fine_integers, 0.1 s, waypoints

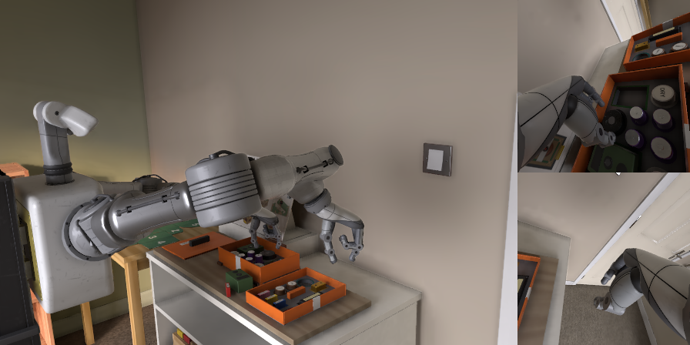R 549 -480 235, 0 0 -100, 87 -49 0, 16, tips 15 28 134, 16 74 135, 7 47 81, -11 44 71. L 693 -2 88, 1 -1 -100, -67 75 -2, 38, tips 12 -14 134, 16 -88 136, 7 -47 79, -11 -44 71. Base. Camera -212 -1167 665, 59 78 -21, 79 -61 -4
54875,-47970,23454,27077,15929,-87,1634,1483,2779,13404,1648,7351,13531,651,4716,8070,-1071,4351,7128,69259,-166,8828,-11158,29287,-216,3778,1249,-1353,13413,1637,-8826,13563,681,-4675,7936,-1082,-4382,7086,0,0,0

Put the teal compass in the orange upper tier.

54872,-47950,23478,27075,15928,-81,1664,1454,2759,13404,1623,7400,13535,637,4709,8071,-1070,4349,7181,69098,1829,11228,-11092,29359,1,3819,1249,-1153,13413,1637,-8726,13563,683,-4679,8010,-1086,-4409,7037,46,-20,0
